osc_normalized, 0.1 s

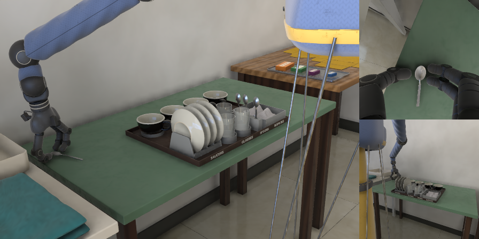R 928 -143 6, -2 -14 -99, -13 -98 14, 34, tips 0 -29 158, 15 27 160, -15 28 161. Base. Camera 144 954 618, 27 -89 -37, -96 -27 -5

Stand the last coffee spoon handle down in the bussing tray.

[0.000, 0.000, 0.000, 0.000, 0.000, 0.000, 0.59, 0.000, 0.018, 0.003, 0.000, -0.018, 0.001, 0.000, -0.023, 0.001, 0.000, 0.000, 0.000]
